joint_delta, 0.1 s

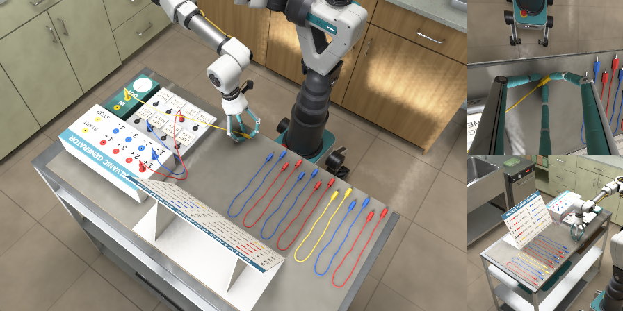R joints 110 40 -103 130 105 -68 25, 429 -14 25, -13 23 -96, 49 86 14, 22, tips 0 -17 200, 15 9 199, -15 9 199. Torso joints 274. Base. Camera 1078 501 1157, -41 -36 -84, -67 74 1

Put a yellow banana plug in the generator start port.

R499498498500498500502499t500502500i500501500m501500500 B500500500
